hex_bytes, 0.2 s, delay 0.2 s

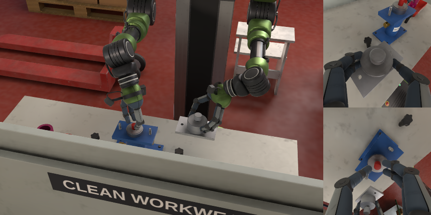R -94 828 866, 0 100 0, -49 0 87, 23, tips 0 -20 145, 12 19 146, -12 20 146. L 121 876 919, -63 67 -39, -52 0 85, 61, tips 0 39 145, 12 -39 147, -12 -39 147. Base. Camera 1835, 0 66 75, 100 1 0

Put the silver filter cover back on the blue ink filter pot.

98D9748A48038077E4B7F8008008008008008008008008009F289C8C580A815804A1E800800800800800800800800800800800800
